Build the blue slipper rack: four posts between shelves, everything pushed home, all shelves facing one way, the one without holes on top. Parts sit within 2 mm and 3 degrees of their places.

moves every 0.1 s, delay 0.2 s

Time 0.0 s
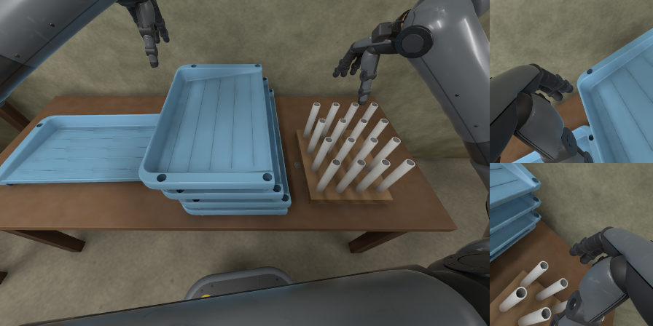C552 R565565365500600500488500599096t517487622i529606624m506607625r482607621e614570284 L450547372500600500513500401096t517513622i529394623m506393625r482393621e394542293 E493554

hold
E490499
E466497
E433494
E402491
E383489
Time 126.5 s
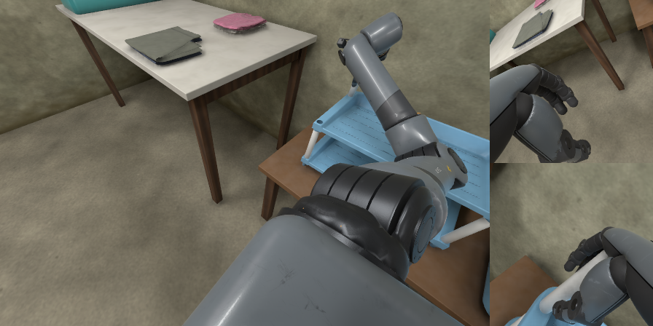C548 R601581426510598516557481580043t517517624i526576625m506576624r487541566e591574316 L373545283500600500467500405047t517485623i526422624m506421624r485422621e385554198 E450550

hold
hold
hold
R502505500e502496500
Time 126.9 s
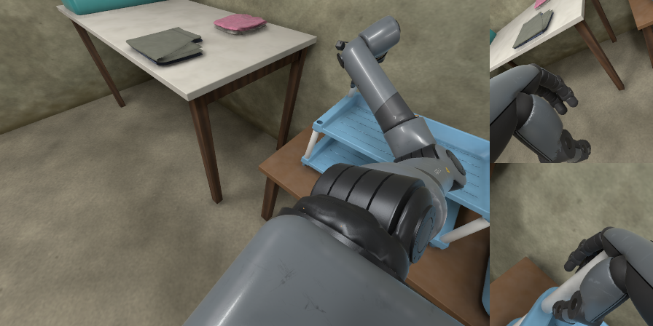C548 R601581427510598516556481580042t517517624i526576625m506576624r487541566e591575316 L373545283500600501467501405047t517485623i526422624m506421624r485422621e385554198 E450550

R502490500e502489504
R501470501497500502500
R500452499496500503500
R499445498495500504500
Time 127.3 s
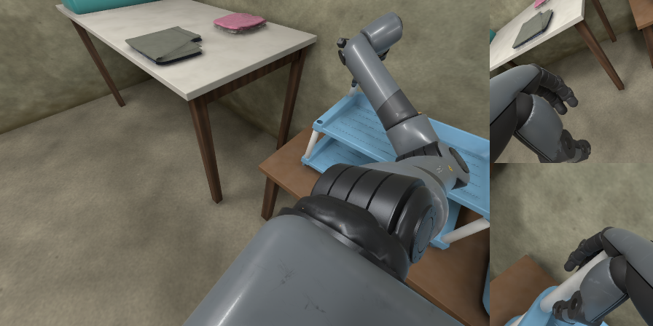C549 R600579425509599513557484581042t517517624i526576625m506576624r487541566e591571317 L373545283500600500467500405047t517485623i526422624m506421624r485422621e384554197 E450550

R500446499494500504500
R502448499493500504500
R502449496493500504500
R502456490495500503500e493468511
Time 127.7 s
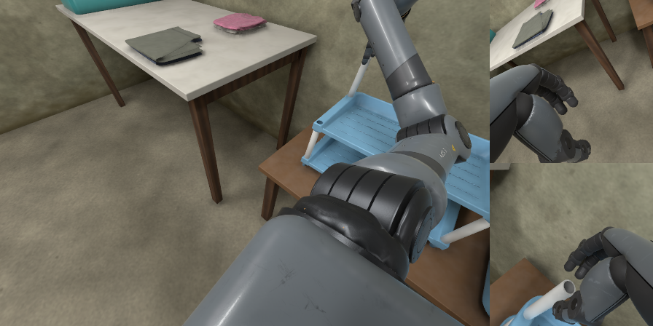C548 R600556425503600506558494582042t517517624i526576625m506576624r487541566e588557327 L373545283500600500467500405047t517485623i526422624m506421624r485422621e385554197 E450550

R503468486e500482503
R503484490
hold
R500500500
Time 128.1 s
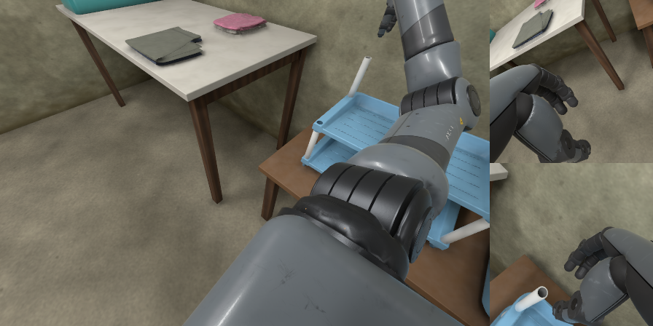C548 R601539420499600500558501582042t517517624i526576625m506576624r487541566e586548330 L373545283500600500467500405047t517485623i526422624m506421624r485422621e385554197 E450550

hold
hold
B497500498
R500500500 B491500496
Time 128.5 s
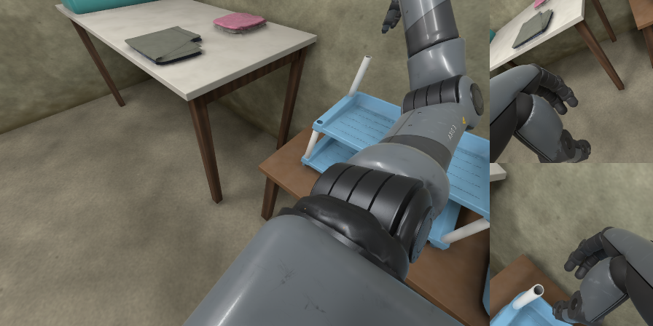C548 R601539420500600500558500582042t517517624i526576625m506576624r487541566e586548330 L373545283500600500467500405047t517485623i526422624m506421624r485422621e385554197 E450550

B483500493
B476500490
B470500488
B465500485
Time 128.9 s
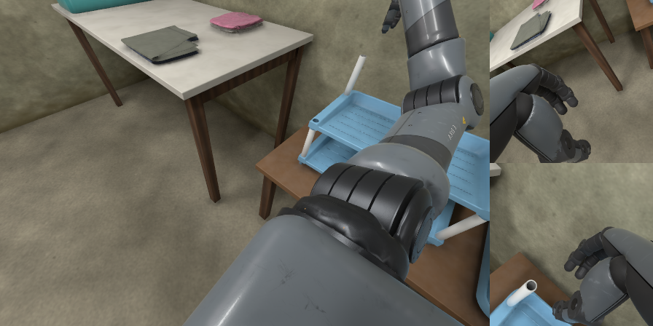C548 R601539420500600500558500582042t517517624i526576625m506576624r487541566e588548328 L373545283500600500467500405047t517485623i526422624m506421624r485422621e386554197 E450550

B459501483
B453501480
B448501478
B443501477
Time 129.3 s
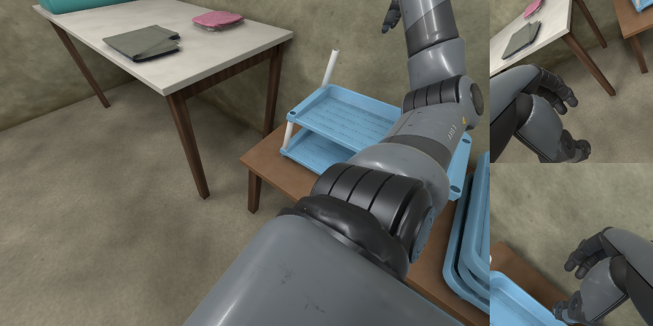C548 R601539420500600500558500582042t517517624i526576625m506576624r487541566e587548329 L373545283500600500467500405047t517485623i526422624m506421624r485422621e385554197 E450550

R501499499 L500500500 B439501474
B436502472
R501500499 B433502470
B431502470
